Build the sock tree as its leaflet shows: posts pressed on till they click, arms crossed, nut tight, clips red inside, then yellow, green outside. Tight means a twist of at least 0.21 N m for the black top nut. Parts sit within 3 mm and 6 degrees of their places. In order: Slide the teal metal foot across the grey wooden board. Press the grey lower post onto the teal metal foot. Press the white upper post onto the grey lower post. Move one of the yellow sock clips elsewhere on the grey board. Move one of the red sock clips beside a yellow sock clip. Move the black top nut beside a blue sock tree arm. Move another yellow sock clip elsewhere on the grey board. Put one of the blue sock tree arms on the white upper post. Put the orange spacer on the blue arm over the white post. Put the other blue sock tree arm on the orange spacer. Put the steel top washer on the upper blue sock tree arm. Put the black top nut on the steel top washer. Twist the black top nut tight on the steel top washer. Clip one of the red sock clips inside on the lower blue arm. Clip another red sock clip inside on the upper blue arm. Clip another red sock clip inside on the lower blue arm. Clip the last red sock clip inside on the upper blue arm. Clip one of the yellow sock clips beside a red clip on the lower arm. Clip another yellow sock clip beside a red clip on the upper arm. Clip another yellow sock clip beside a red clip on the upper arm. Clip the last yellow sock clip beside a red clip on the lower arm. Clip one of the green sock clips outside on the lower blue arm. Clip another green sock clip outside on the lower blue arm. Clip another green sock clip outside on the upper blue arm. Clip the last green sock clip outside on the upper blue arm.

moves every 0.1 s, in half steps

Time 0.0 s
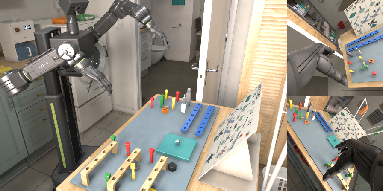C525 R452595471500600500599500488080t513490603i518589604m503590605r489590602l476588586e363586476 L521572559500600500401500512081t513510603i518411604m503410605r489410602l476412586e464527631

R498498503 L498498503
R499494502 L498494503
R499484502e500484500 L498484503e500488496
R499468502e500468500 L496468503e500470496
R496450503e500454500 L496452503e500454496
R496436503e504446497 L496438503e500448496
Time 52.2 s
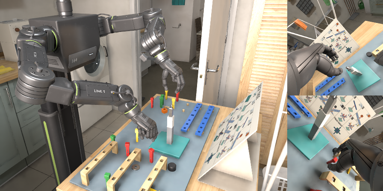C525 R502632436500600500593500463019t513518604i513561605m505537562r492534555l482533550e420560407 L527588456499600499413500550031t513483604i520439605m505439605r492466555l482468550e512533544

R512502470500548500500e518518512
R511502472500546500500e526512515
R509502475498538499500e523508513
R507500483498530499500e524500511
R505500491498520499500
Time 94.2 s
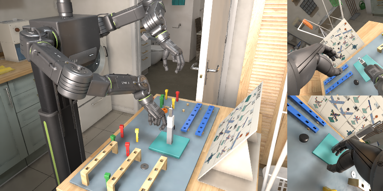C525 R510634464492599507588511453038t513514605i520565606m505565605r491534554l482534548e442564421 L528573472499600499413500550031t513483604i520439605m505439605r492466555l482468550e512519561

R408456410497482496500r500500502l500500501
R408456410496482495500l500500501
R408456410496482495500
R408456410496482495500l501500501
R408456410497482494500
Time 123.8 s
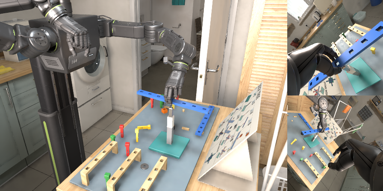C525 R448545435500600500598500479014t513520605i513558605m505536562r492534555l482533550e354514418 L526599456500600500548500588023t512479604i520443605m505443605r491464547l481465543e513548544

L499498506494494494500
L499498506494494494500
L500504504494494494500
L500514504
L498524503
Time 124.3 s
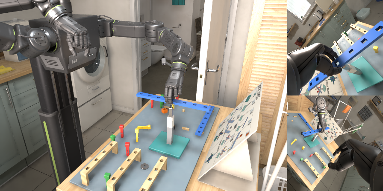C525 R448545435500600500598500479014t513520605i513558605m505536562r492534555l482533550e354514418 L526600456504600497544501590023t512479604i520443605m505443605r491464547l481465543e514548547

L500528504
L498528503
L499526502
L498528503
L498530503
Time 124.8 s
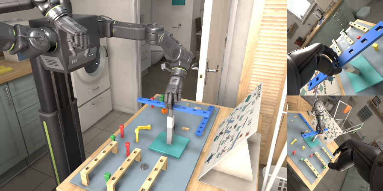C525 R448545435500600500598500479014t513520605i513558605m505536562r492534555l482533550e354514418 L527606456504600496544502590023t512479604i520443605m505443605r491464547l481465543e513551547

L498532503
L498532503
L498534503
L498532503
L498528503
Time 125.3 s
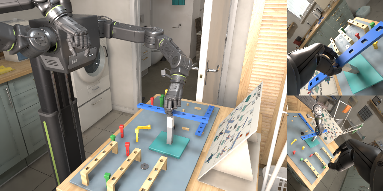C525 R448545435500600500598500479014t513520605i513558605m505536562r492534555l482533550e354514418 L526613456504600496544502590023t512479604i520443605m505443605r491464547l481465543e513556546

Lt503485496
hold
hold
hold
Lt501492499i499503500m500504499
L498496503t499500500i500501500m500501500e499492497
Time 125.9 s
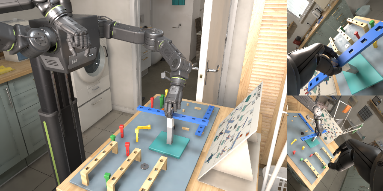C525 R448545435500600500598500479014t513520605i513558605m505536562r492534555l482533550e354514418 L526616456504600496544502590024t513479604i520443605m505443605r491464547l481465543e512557546

L498494503t500501500i500499500m500499500
L498486503t500501500i500498500m500498500
L500466504501502498500t501501500i500497500m500498500
L500440504500504500500t501502500i500497500m500497500
L500410509502512501500t500505500i500495500m500495500r500500501l500502502
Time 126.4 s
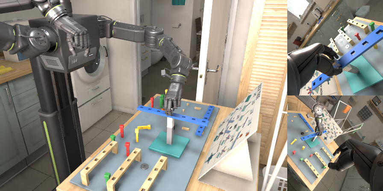C525 R448545435500600500598500479014t513520605i513558605m505536562r492534555l482533550e354514418 L527611456504600496545501589029t513482605i520440605m505440606r491464547l481465543e513554546

L498396520502518501500r500502505l500501502
L499426555502524501500t500503500l501502504e513464539
L499476591503528502500r500501503l501500503e517490569
L501526617503528502500r500500502l500500502e518512586
L501558625503526504500r500500502l500500501e514530590
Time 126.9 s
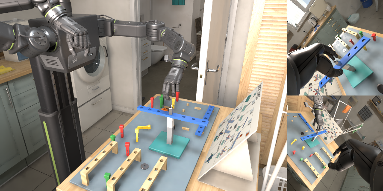C525 R448545435500600500598500479014t513520605i513558605m505536562r492534555l482533550e354513418 L526600468503600497558500581037t512486605i520436605m505436606r492466552l482466547e516549556

L501574625503524504500l500500501e508536589
L499580621503522504500r500500502l500500501
L498582618503520502500r500500502l500500501
L498584618503520502500l500500501
L500584619503522502500
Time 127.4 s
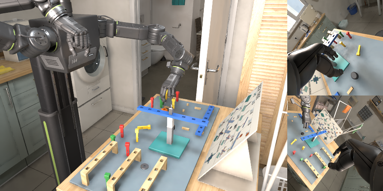C525 R448545435500600500598500479014t513520605i513558605m505536562r492534555l482533550e354514418 L527616492502600498570500571037t512486605i520436605m505436606r492466555l482466549e516556574

L500584619502522501500e487532568
L500582619502522501500l501500501
L500582619503520502500
L499580616503520502500
L499576612503518502500l500501500
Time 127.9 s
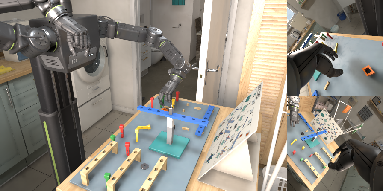C525 R448545435500600500598500479014t513520605i513558605m505536562r492534555l482533550e354514418 L527633516500600499580500560037t512486605i520436605m505436606r492466556l482466550e513563588

L499566596502516501500
L499550575502514501500
L497532546e493508512
Le498500503
hold
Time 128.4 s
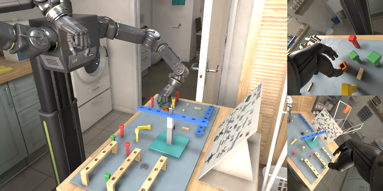C525 R448545435500600500598500479014t513520605i513558605m505536562r492534555l482533550e354513418 L527643530500600500585501553037t512486605i520436605m505436606r492466556l482467550e511566594

L499500502
hold
hold
L500514500
L502530501
L500540500
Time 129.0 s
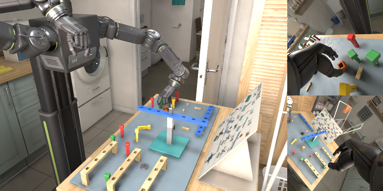C525 R448545435500600500598500479014t513520605i513558605m505536562r492534555l482533550e354513418 L527645530499600500585500553037t512486605i520436605m505436606r492466556l482467550e511567592

L500538500
L497526501
L499512502
hold
hold
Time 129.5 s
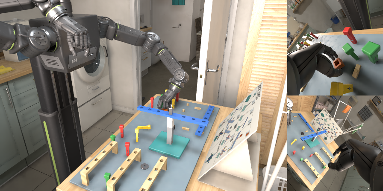C525 R448545435500600500598500479014t513520605i513558605m505536562r492534555l482533550e354513418 L528650530500600500585500553037t512486605i520436605m505436606r492466556l482467550e510570590

hold
L497500501t500495500i500505500m500505500
L497502501
Lt500495500i500505500m500506500
L499500502t500495500i500505500m500506500
Lt500496500i500505500m500506500
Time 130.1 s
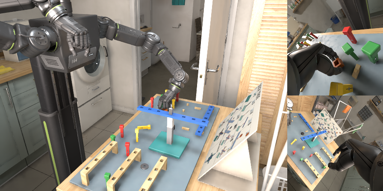C525 R448545435500600500598500479014t513520605i513558605m505536562r492534555l482533550e354513418 L528651530500600500585500553024t513480605i520443605m505444606r492466556l482467550e510570590

Lt500495500i500505500m500506500
Lt500500499i500505500m500501500
L498496499t500496499i499501500m500502499
L498478492501498498500t501491498i499503499m500504498r500500498l500500499
L497456480501496498500t501486496i499504498m500506497l501500498
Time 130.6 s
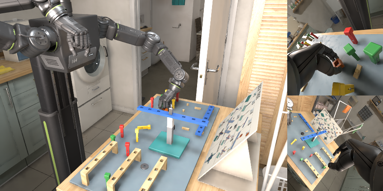C525 R448545435500600500598500479014t513520605i513558605m505536562r492534555l482533550e354513418 L528649529500600500585500553020t513479604i520445606m505446605r492466555l482467549e510570590

L499438453500490500500t501487497i499505498r500500497e512470491
L497426427500486500500t501487497i499506498m500506498l501499498
L497422407500482500500r500500498l501500498
L497420398500480500500r500500498l500500498
L495418394499480502500r500500498l500500498
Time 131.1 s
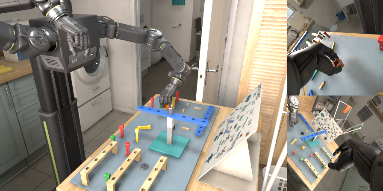C525 R448545435500600500598500479014t513520605i513558605m505536562r492534555l482533550e354513418 L528636515500600501579499561020t513478604i520445605m506446605r492467552l483467546e513564586

L495418394497480501500e517470441
L497416395498480499500r500500498l500500498e515462440
L497418395498480499500
L497418395500480500500
L495418394500480500500r500499498l500499499
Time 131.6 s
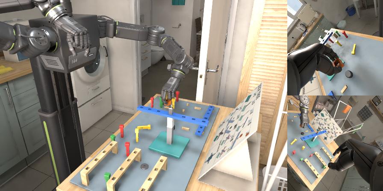C525 R448545435500600500598500479014t513520605i513558605m505536562r492534555l482533550e354513418 L527618491500600501569499573019t513478604i520445605m506446605r492467549l482467544e516557573

L494418396498480499500
L494418396498480499500e499458419
L496418397498480499500
L497418395498480499500
L497424395498478499500m499507497r500499499l500499500
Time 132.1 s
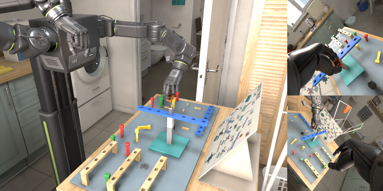C525 R448545435500600500598500479014t513520605i513558605m505536562r492534555l482533550e354513418 L527601469500600501558499582019t513478604i520445605m506446605r492466548l482466543e516549556

L496434401498478499500
L497466423498480499500
L497498452498484499500
L498512478
hold
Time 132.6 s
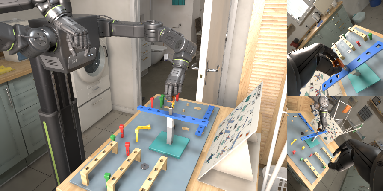C525 R448545435500600500598500479014t513520605i513558605m505536562r492534555l482533550e354513418 L526597456500600501548500588019t513478604i519445605m505446605r492465547l482465543e513547544

hold
hold
L499500502
hold
hold
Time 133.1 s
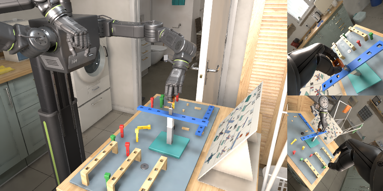C525 R448545435500600500598500479014t513520605i513558605m505536562r492534555l482533550e354514418 L526597455500600500548500588019t513478604i519445605m505446605r492465547l482465543e512547543

Lt500488497i500506499m500506498r499499500
hold
hold
L499500506
hold
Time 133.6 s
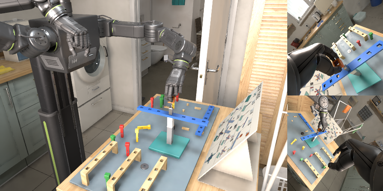C525 R448545435500600500598500479014t513520605i513558605m505536562r492534555l482533550e354514418 L526597456500600500548500588019t512478604i520445606m505446605r491464547l482465543e512547543

hold
hold
hold
L500498504500502504500
L500502504498504508500
L500510504
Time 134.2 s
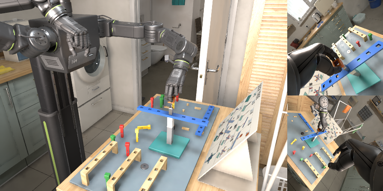C525 R448545435500600500598500479014t513520605i513558605m505536562r492534555l482533550e354514418 L526598456497600500549501587019t512478604i520445606m505446605r491464547l482465543e512548543

L500520504500502504500
L498526503
L498528503
L498530503e496512495
L498530503e496512495
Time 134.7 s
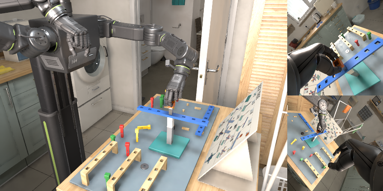C525 R448545435500600500598500479014t513520605i513558605m505536562r492534555l482533550e354514418 L526603456496600500549502587019t512478604i520445606m505446605r491464547l482465543e512551542

L498534503e495514493
L498534503
L498534503
L498532503
L498522503
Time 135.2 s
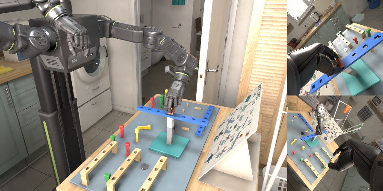C525 R448545435500600500598500479014t513520605i513558605m505536562r492534555l482533550e354513418 L526610456496600500549502587019t512478604i520445606m505446605r491464547l482465543e511555541

hold
hold
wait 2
Rt500497501i499505501
Rt500487502i499515502
Rt500477500i500523500
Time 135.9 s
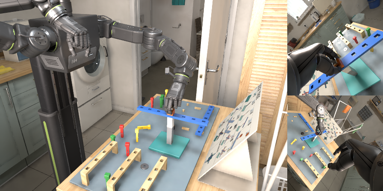C525 R448545435500600500598500479021t512516606i512564606m505537562r492534555l482533550e354513418 L526611456496600500549502587019t512478604i520445606m505446605r491464547l482465543e511555541

Rt500474498i500524498
Rt500481497i500516497
Ri500508498
hold
Lt502488497i499506498
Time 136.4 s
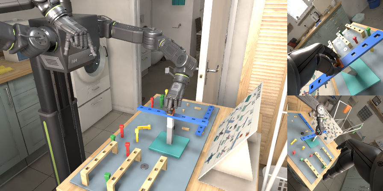C525 R448545435500600500598500479060t512490603i512589604m505537562r492534555l482533550e354513418 L526611456496600500549502587019t512478604i520445606m505446605r491464547l482465543e511555541

R498502503t500506501i500498501 Lt502491498i499505498m500505498
R501522503500492500500t500510499i500492501 L498498503t500497500i500502500m500502500
R504550500500484500500t500513494i500489496 L498496503t500501500i500499500m500499500
R505584498500476500500t500512488i500489492 L498494503t500501500i500499500m500499500
R508610498500468500500t500510488i500489487e509586464 L499488502t500502500i500498500m500498500
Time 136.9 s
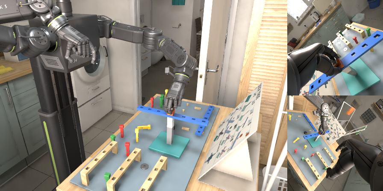C525 R449554434500600500599500488036t513506596i512574599m505537562r492534555l482533550e355520414 L526611456496600500549502587023t512480605i520444606m505444606r491464547l482465543e511555541

R510624499500462500500t500506494i500491492e506570473 L499468502500496500500t500502500i500498500m500498500
R513630498498460499500t500503499i501498500l500500499 L500446504500488500500t500505500i500494500m500494500r500501501l500500501
R516632495498460499500t500500499i500500498l500501500 L502432508500476500500t500509500i500490500m500490500r500502503l500500502
R523632492498458499500t500499500i500502499l500500501 L508432514500466500500t500507500r500501505l501502504
R533628486498458499500t500501500i500498498m500500499l500500499 L519456524500458500500r500501504l500501503e519454545
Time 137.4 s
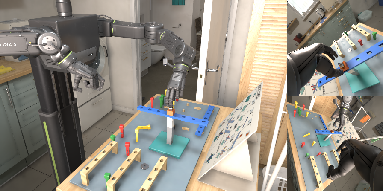C525 R453581432500600500599500517031t513510592i513570593m505537562r492534555l482533550e358532409 L527600457497600500537501593041t512488605i520434606m505434606r491466551l482466546e513549546

R543626480498458499500t500500499i500499499m500500501l500499500 L532484534500454500500l501502503e517466551
R554620473498458499500t500499500i500500499m500500501 L540512543500452500500t501500500r500500502l501501502
R563616469498460499500t500502499i500498499m500500499l500500499 L548528550500452500500l501501502
R571610464498460499500t500501499i500499499m500500499l500501500 L552540554500452500500r500500502
R576604462500460500500 L557546557500454500500r500500502l500500501
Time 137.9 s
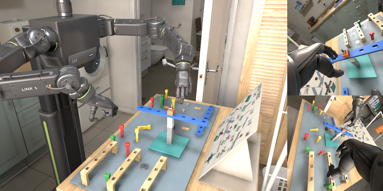C525 R465606426500600500589500545028t513511591i513567591m505537562r492534555l482533549e370560405 L537604465497600499503501600042t513488605i520433606m505433606r491466554l482468549e516544557

R581600461498460499500t501505499i501495499r500500499l501500500 L556550559500454500500l500500501
R583598462498460499500t500502500i500499500m500500501r499500500 L558554560501452498500e505500532
R585598463498460499500t500504499i500496499m500500499r500500499l500500499 L558556560501452498500e504498525
R584598464498458499500t500499500i500501501m500500501r500500501l500500501 L558556560501452498500
R582602472498458499500l500500501e629548531 L558556560501452498500
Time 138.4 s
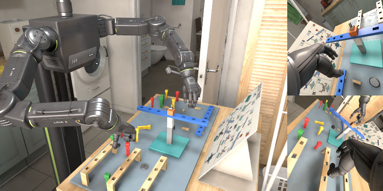C525 R483626417500600501572499569023t513514590i513565591m505536562r492534555l482533550e392581409 L549615477498600499469500595042t513488605i520433606m505433606r491466555l482468550e517545564

R580604483498456499500m500500501e635530534 L558556560501452498500
R573602509498458499500i500501500e628518537 L561556559501452498500
R564596529498460499500t500499500e616514542 L559556558501452498500e500522504
R547578542497466498500e591514542 L558556560501454498500
R531558543497474498500e568514538 L558556560501452498500e500542504
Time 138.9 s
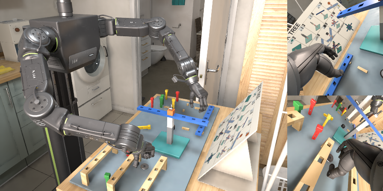C525 R497647421500600501550499587026t513513591i513566592m505536563r492534556l482533550e416586417 L562628489499600499439500580042t513488605i520433606m505433606r491466555l482468550e517547566

R515534531498484499500e541510525 L556556559501452498500e496550503
R506516517 L556556559501452498500e497552498
L557556557501452498500e494550490
L555554554501454498500e493548484
L547546547501460498500e493540480
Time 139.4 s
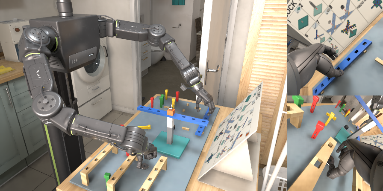C525 R498650423500600501545500589026t513512591i513566592m505536563r492534556l482533550e421587420 L574639500499600499417500555042t513488605i520433606m505433606r491466555l482468550e516556566

L536536538501470498500
L521522523501480498500
hold
L500502504
hold
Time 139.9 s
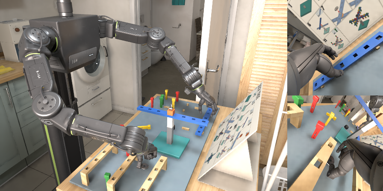C525 R498650423500600501545500589026t513512591i513566592m505536563r492534556l482533550e421587420 L578643504500600500411500545042t513488605i520433606m505433606r491466555l482468550e516560564

hold
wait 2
R497500501 L496498500
L495498497
hold
L496498500
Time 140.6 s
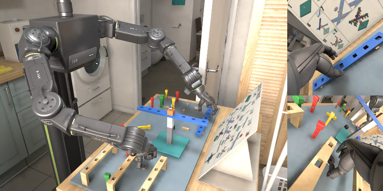C525 R498650423500600501545500589026t513512591i513566592m505536563r492534556l482533550e421588420 L578643504500600500411500545042t513488605i520433606m505433606r491466555l482468550e516560564

hold
hold
R502512501 L497512505
R504524500498500499500 L497528505
R503532502 L497538505
R502530501 L498536503
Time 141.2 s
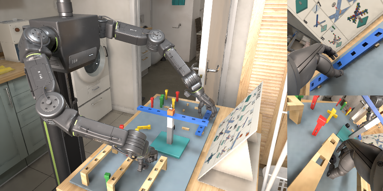C525 R499654423500600500545500589026t513512591i513566592m505536563r492534556l482533550e423588421 L578648504500600500411500545042t513488605i520433606m505433606r491466555l482468550e515563563

R499520502 L496524503
hold
R496502503
hold
hold
hold
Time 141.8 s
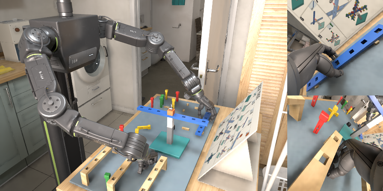C525 R499656423500600500545500589026t513512591i513566591m505536563r492534556l482533550e424589422 L578650504500600500411500545042t513488605i520433606m505433606r491466555l482468550e514565562

L497500501t500495500i500505500m500506500
hold
L496500503t500495500i500506500m500506500
Lt500495500i500506500m500506500
Lt500495500i500506500m500506500
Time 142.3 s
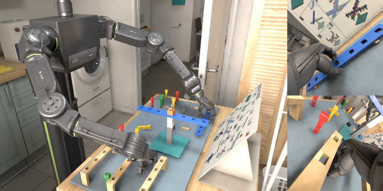C525 R499656423500600500545500589026t513512591i513566591m505536563r492534556l482533550e424589422 L578650504500600500411500545028t513482605i520441606m505442606r491466555l482468550e514565561

Lt500495500i500506500m500506500
Lt500500499i500507499m500502499
L497494501t500495499i499503499m500503498
Ri499501500 L497472501t501488498i499504499m500505498r500500499l500499499
L497442501t501482496i499505499m500507498r500500497l501500498
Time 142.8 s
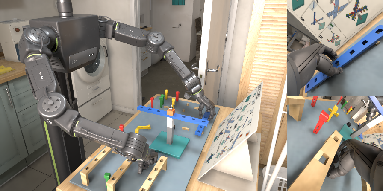C525 R499656423500600500545500589026t513512591i513566591m505536563r492534556l482533550e424589422 L578648504500600500411500545024t513481605i520444606m505444605r491466555l482467549e514565562

L496404503t501482496i499507498e517432530
L493380501500502500500i499509498m499509497l501500498
L487364495i499509497r500500498l501500498
L477362485r500500498
L456372464r500500498l500500498e502424517
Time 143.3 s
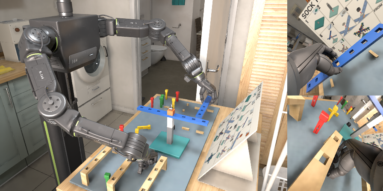C525 R499656423500600500545500589026t513512591i513566591m505536563r492534556l482533550e424589423 L576624503501600500411501546023t513480605i520444605m505444606r492466551l483467546e517549570

L436388446e500428496
L417410426i499508498r500500498l500500498
L407426416
L399440409501502503500
L396448408t502483495r500499499l500499499e493468439
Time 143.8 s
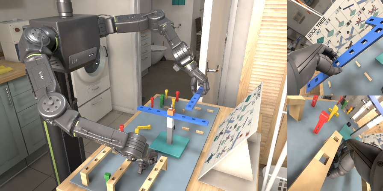C525 R499656423500600500545500589026t513512591i513567591m505536563r492534556l482533550e424589422 L560607487500600500411500546023t513480605i520444605m505444606r492466549l482467544e517537567

Ri500500501 L396454408e489470437
L396454408e486472426
L396456408e482474421
L396456408500502500500r500499499l500499499e479478419
L396460408e473480416
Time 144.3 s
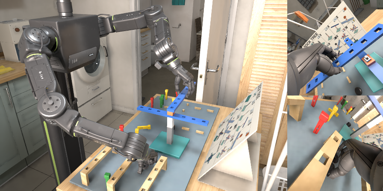C525 R499656423500600500545500589026t513512591i513567592m505536563r492534556l482533550e424589422 L539598467500600500412500547023t513480605i520444605m505444606r492465548l482466543e514531553

L402470413e471486417
Ri500499500 L422494434
L448516457
L474522481
L490514494
